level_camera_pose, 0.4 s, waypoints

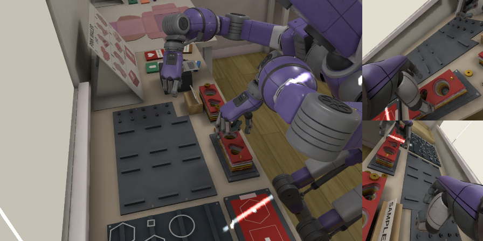R -56 635 924, -2 100 1, -20 1 -98, 11, tips 18 28 106, 18 66 108, 7 43 74, -10 40 66. L 106 630 705, 1 100 -2, 98 0 20, 45, tips 15 -6 125, 15 -88 126, 6 -43 74, -10 -40 66. Base. Camera 717, -4 63 77, 100 7 0
R486659481498600501480501402011t500500500i500500500m500500500r500500500 L526657426501600498598500520045t500500500i500500500m500500500r500500500 B500500500

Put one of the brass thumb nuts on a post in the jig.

R507659463495600499532500405010 L526657426501600498598500520046
